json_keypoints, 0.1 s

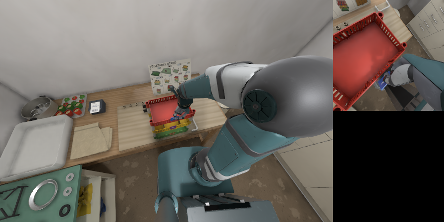R 338 96 335, -20 57 -80, 22 -77 -60, 0, tips 21 54 116, 20 41 64, 5 41 112. Base. Head -4 58. Camera 9 169 935, 53 -3 -84, -6 -100 0
{"arm": {"points": [361.6, 28.1, 430.7, 335.3, 104.2, 341.1, 339.7, 88.8, 329.0], "thumb": [21.0, 53.8, 115.7], "index": [20.0, 41.4, 63.9], "middle": [5.3, 40.9, 112.0]}, "base": [0.0, 0.0, 0.000], "head": [-0.064, 1.006]}

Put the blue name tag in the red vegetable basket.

{"arm": {"points": [364.6, 27.9, 429.5, 338.3, 104.1, 340.0, 342.7, 88.8, 327.9], "thumb": [18.7, 56.3, 114.4], "index": [20.1, 40.6, 64.6], "middle": [6.0, 38.1, 110.0]}, "base": [0.1, 0.0, 0.000]}
